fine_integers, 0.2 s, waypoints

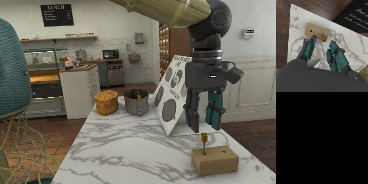R 825 -681 130, -1 0 -100, -99 11 1, 42. Camera 585 -1006 316, 22 94 -26, 97 -24 -6
82524,-68057,12979,20945,-23284,-63,4214

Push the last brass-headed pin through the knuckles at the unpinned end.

82631,-68063,11493,20947,-23288,-59,4215
